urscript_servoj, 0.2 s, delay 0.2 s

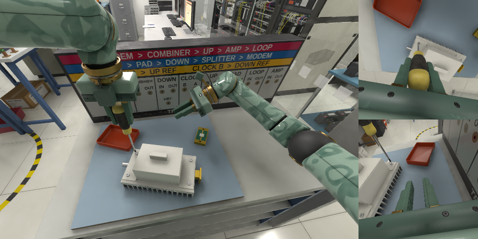R joints 65 26 -49 71 -95 88 86, 569 -54 128, -8 88 -46, 100 10 0, 20. L joints 127 28 -107 104 145 -99 95, 451 103 228, -1 0 -100, -10 -99 0, 29. Torso joints 303. Base. Head -7 44. Camera 161 -10 492, 71 -9 -70, -12 -99 0
servoj([1.1397, 0.4581, -0.8535, 1.2351, -1.6637, 1.5337, 1.4943]) # right
rq_move(209) # right
servoj([2.2244, 0.4899, -1.8650, 1.8104, 2.5287, -1.7269, 1.6532]) # left
rq_move(188) # left
set_torso([0.303])
set_base([0.000, 0.000, 0.0000])
set_head([-0.1237, 0.7702])

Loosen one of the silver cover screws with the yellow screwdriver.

servoj([1.1397, 0.4575, -0.8537, 1.2340, -1.6635, 1.5339, 1.4935]) # right
servoj([2.0573, 0.5253, -1.6566, 1.8118, 2.5057, -1.9294, 0.8983]) # left
rq_move(255) # left
